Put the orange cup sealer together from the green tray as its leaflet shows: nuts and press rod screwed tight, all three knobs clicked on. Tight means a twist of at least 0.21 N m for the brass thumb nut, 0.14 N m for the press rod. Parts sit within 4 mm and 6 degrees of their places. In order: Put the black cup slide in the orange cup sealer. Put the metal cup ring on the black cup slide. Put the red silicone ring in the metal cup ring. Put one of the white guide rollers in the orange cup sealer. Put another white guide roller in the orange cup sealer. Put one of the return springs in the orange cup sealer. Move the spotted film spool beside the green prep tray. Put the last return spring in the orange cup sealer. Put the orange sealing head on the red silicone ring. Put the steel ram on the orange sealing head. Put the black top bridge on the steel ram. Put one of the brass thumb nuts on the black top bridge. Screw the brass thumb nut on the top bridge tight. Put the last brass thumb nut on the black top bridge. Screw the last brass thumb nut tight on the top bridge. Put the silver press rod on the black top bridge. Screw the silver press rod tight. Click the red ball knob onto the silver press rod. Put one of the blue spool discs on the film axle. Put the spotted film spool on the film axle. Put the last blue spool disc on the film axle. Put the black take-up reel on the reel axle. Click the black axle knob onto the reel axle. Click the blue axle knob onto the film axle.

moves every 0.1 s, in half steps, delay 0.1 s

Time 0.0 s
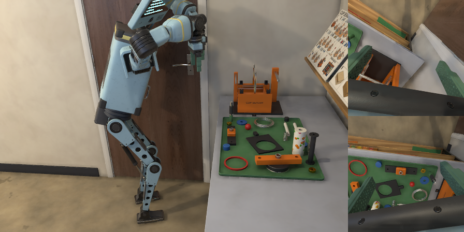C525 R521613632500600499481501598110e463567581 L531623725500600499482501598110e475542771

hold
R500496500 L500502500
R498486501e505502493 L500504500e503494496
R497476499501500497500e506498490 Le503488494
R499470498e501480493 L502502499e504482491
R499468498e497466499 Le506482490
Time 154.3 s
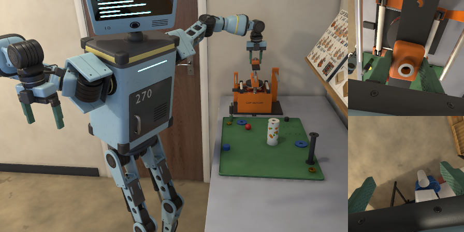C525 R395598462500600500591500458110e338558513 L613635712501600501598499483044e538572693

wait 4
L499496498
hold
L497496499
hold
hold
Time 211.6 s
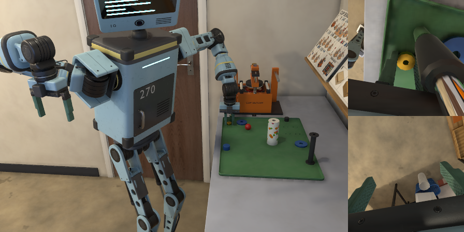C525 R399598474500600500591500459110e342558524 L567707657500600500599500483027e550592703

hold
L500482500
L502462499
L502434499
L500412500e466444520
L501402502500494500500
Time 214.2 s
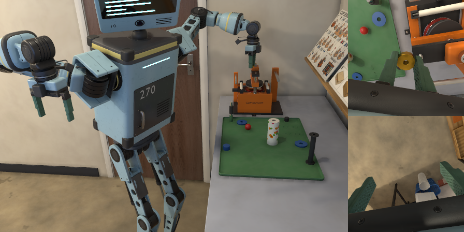C525 R399598474500600500591500459110e342558524 L604631687501600499552501586027e531563709

L527536522501488497500
L513540511502494499500
L504530503
L500518500
hold
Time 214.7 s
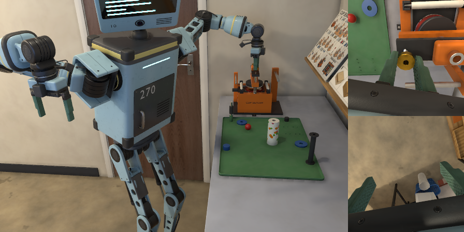C525 R399598474500600500591500459110e342558524 L610638692501600499542501591027e536568708

hold
hold
L499500498
hold
L499504498
L499506498
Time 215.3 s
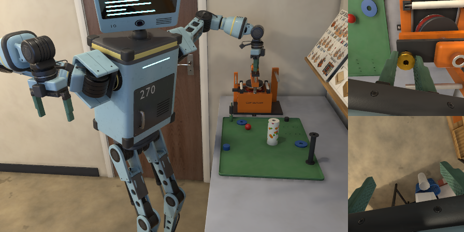C525 R399598474500600500591500459110e342558525 L610639692501600499542500591027e536568708

L500508500
L500510500
L500510500
L500508500
L500508500
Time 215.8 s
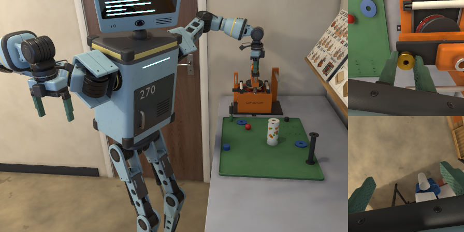C525 R399598474500600500591500459110e342558524 L610641692501600499542500591027e536568708

L500508500
L499506498
hold
hold
L500506500500544500500
L500506500500588500500
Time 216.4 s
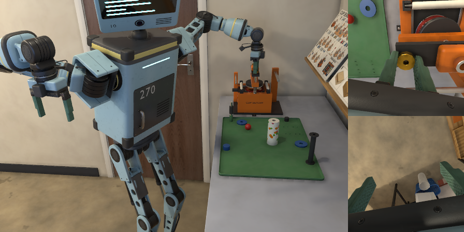C525 R399598474500600500591500459110e342558524 L610642692501600499546500589027e536569708

L500506500500604500500
L500506500500604500500
L502506499499604498500
L502506499499606498500
L502506499499606498500
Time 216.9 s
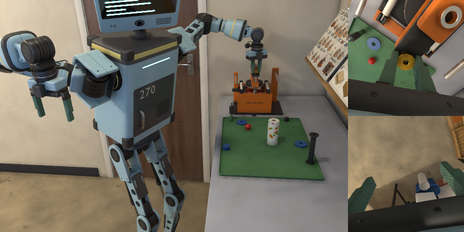C525 R399598474500600500591500459110e342558524 L610642692501600499599500514027e536571709

L502506499499606498500
L502506499499604498500
L502506499499604498500
L502506499499606498500
L502506499499606498500
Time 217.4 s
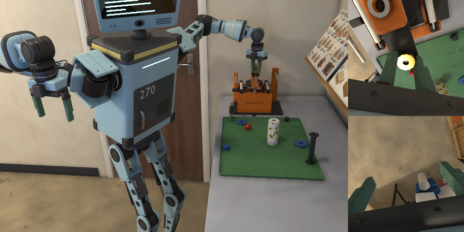C525 R399598474500600500591500459110e342558524 L610642692500600500567500426027e536573709

L502506499497606499500
L502506499497598499500
L502506499497562499500
hold
hold
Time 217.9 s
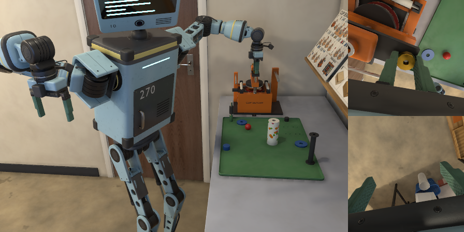C525 R399598474500600500591500459110e342558524 L610642692501600500497500400027e536575710

hold
L501500502500500500500
hold
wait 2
L502502499500500500510
L502504499
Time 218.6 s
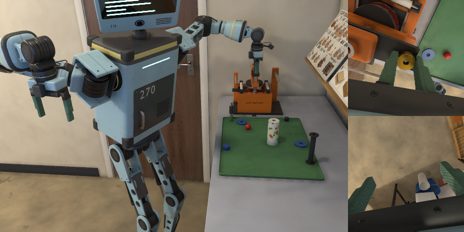C525 R399598474500600500591500459110e342558525 L610642692501600500497500400027e536575710

L499506498497502499500
hold
L500500500500482500500
L500500500501436502500
L500500500501398502500
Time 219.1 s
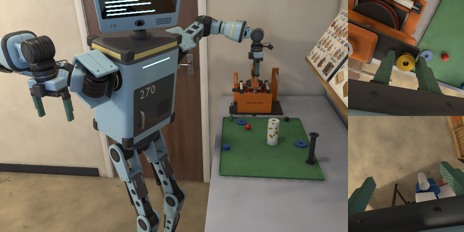C525 R399598474500600500591500459110e342558525 L610643692501600499508499400037e536575710

L500500500500386500500
L500500500500384500500
L500500500500382500500
L500500500501382502500
L500500500501384502500
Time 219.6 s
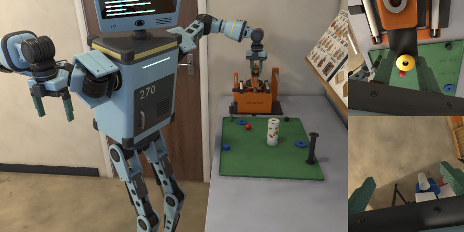C525 R399598474500600500591500459110e342558525 L610643692501600499596499471037e536572709

L500500500500384500500
L500500500500382500500
L500500500500382500500
L500500500500384500500
L500500500499384503500
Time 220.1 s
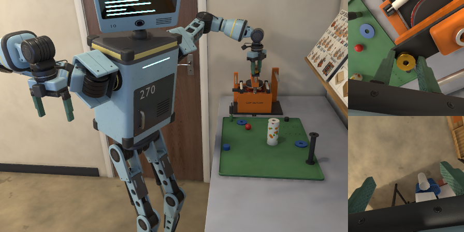C525 R399598474500600500591500459110e342558525 L610643692502600499576499565037e536570708

L498500501499382503500
L500500500500382500500
L500500500500384500500
L500500500500384500500
L500500500501382502500
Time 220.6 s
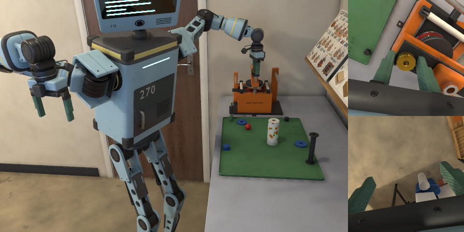C525 R399598474500600500591500459110e342558525 L610643692501600499477501597037e537566707

L500500500501382502500
L498500501500384500500
L498500501500384500500
L500500500500382500500
L500500500500382500500
